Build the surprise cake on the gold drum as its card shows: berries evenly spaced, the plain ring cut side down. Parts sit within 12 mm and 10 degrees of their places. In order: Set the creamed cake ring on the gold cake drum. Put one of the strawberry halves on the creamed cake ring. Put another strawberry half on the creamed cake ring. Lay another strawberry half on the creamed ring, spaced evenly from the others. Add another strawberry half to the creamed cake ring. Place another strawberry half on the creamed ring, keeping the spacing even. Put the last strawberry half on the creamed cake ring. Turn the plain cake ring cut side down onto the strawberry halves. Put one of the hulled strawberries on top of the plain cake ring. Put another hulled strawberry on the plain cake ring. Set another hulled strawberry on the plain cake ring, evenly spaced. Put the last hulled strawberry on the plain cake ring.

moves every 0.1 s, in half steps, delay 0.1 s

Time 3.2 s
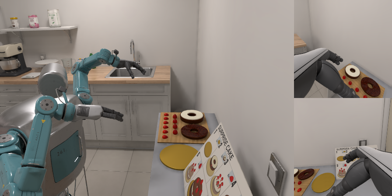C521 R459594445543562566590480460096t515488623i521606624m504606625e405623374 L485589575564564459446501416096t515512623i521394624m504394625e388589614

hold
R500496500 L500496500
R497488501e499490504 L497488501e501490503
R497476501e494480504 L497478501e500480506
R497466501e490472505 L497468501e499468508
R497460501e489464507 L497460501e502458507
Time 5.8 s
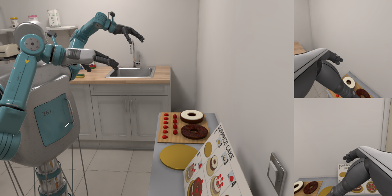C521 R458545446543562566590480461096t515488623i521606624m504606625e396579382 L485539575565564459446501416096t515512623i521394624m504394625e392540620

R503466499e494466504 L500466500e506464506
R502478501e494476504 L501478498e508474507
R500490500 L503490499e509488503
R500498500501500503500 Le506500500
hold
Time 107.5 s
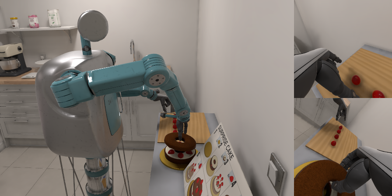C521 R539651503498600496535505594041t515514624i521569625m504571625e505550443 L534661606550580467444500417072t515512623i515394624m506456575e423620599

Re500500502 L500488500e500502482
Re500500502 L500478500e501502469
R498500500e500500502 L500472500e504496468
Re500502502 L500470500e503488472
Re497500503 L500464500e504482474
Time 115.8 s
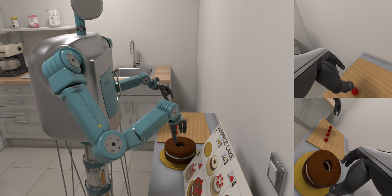C521 R531636475514599506548488587068t515505624i521589625m504589625e464601401 L534641606550580467444500417026t515482625i516424625m506456574e426611583

R469492391513512497500e424472417
R469492393513512497500
R469492393513510497500
R469492391513510497500
R469492393513510497500
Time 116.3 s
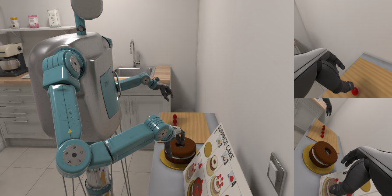C521 R523634444518597518556475579068t515505624i521589625m504589625e439590376 L534641606550580467444500417026t515482625i516424625m506456574e426611583

R470490398511510499500
R475492411511510499500
R481494434509508498500
R489498460
R496500483502502500500
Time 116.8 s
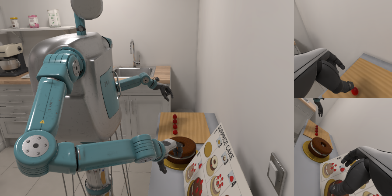C521 R517631422522594525561467572068t515505624i521589625m504589625e428579368 L534641606550580467444500417026t515482625i516424625m506456574e426611583

hold
hold
hold
L500518500
L500538500
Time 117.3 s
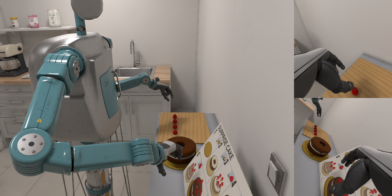C521 R516631420522594525562466571068t515505624i521589625m504589625e427578367 L534642606549580467444500417026t515482625i516424625m506456574e426611583

L500558500
L498566500
L498560501
L500544502
L500524500
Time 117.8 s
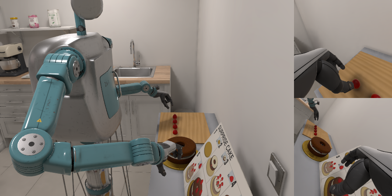C521 R516631420522594525562466571068t515505624i521589625m504589625e427578367 L534656606549580467444500417026t515482625i516424625m506456574e427612580

hold
hold
L500500500
hold
L505510497
L513528491
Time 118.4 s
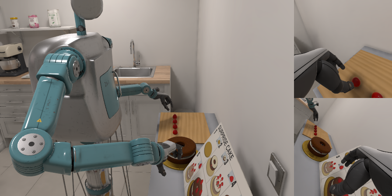C521 R516631420522594525562466571068t515505624i521589625m504589625e427578367 L534658606550580467444500417026t515482625i516424625m506456574e427613580

L520546484499500498500
L530558481
L527554482500500500500
L522536485
L513520491
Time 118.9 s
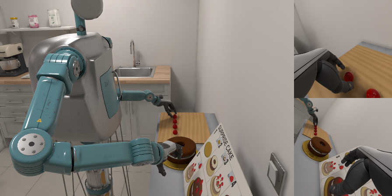C521 R516631420522594525562466571068t515505624i521589625m504589625e427578367 L540670602550580466444500417026t515482625i516424625m506456574e434615576

hold
L500502500
hold
L500500500
Lt500495500i500502500
Lt500493500i500504500
hold
Lt500494500i500504500
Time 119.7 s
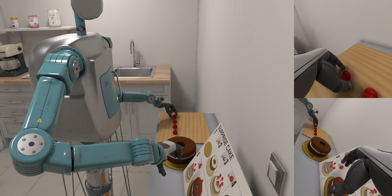C521 R516631420522594525562466571068t515505624i521589625m504589625e427578367 L541672601550580466444500417022t515478625i516426625m506456574e437615575

Lt500495500i500504500
Lt500495500
Lt500495500i500504500
Lt500499499i499500500
Lt500496498i500504499m500500498
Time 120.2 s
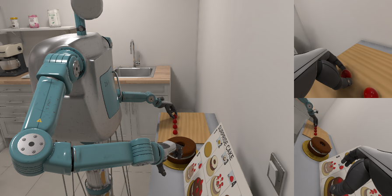C521 R516631420522594525562466571068t515505624i521589625m504589625e427578367 L541672601550580466444500417013t516471625i516430625m506456574e437615575

Li500505499m500500497
Lt500495499m500500497
L500498500m500500497
L500494500m500500497
L500482500m500500497
